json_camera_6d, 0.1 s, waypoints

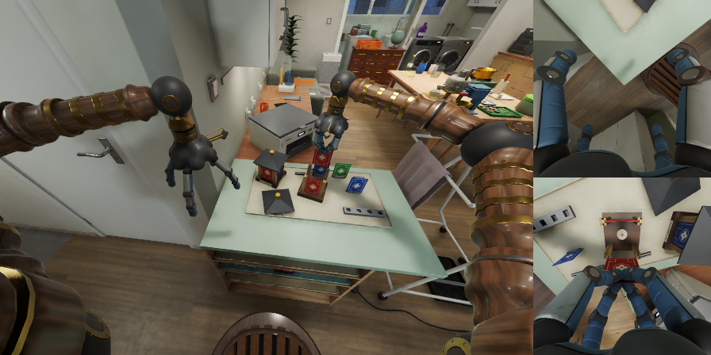R 265 -129 816, 1 68 73, -35 -68 64, 2, tips 0 -11 177, 10 -1 178, -1 11 178, -11 1 177. L -209 21 594, 0 71 70, 100 3 -3, 195, tips 0 110 179, 110 0 179, 0 -110 179, -110 0 179. Base. Camera 730, 0 -71 -71
{"right": {"position": [0.265, -0.129, 0.816], "rotation": [-0.935, 0.267, -0.231, -0.353, -0.683, 0.639], "gripper": 0.002, "thumb": [0.000, -0.011, 0.177], "index": [0.010, -0.001, 0.178], "middle": [-0.001, 0.011, 0.178], "ring": [-0.011, 0.001, 0.177]}, "left": {"position": [-0.209, 0.021, 0.594], "rotation": [0.047, -0.704, 0.709, 0.999, 0.034, -0.033], "gripper": 0.195, "thumb": [0.000, 0.110, 0.179], "index": [0.110, 0.000, 0.179], "middle": [0.000, -0.110, 0.179], "ring": [-0.110, 0.000, 0.179]}, "base": [0.000, 0.000, 0.000]}

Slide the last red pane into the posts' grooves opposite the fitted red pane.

{"right": {"position": [0.263, -0.122, 0.823], "rotation": [-0.935, 0.268, -0.231, -0.354, -0.683, 0.639], "gripper": 0.000, "thumb": [0.000, 0.013, 0.160], "index": [-0.027, 0.000, 0.147], "middle": [0.000, -0.026, 0.148], "ring": [0.024, -0.001, 0.149]}, "left": {"position": [-0.209, 0.021, 0.594], "rotation": [0.047, -0.704, 0.708, 0.999, 0.034, -0.033], "gripper": 0.195, "thumb": [0.000, 0.110, 0.179], "index": [0.110, 0.000, 0.179], "middle": [0.000, -0.110, 0.179], "ring": [-0.110, 0.000, 0.179]}, "base": [0.000, 0.000, 0.000]}
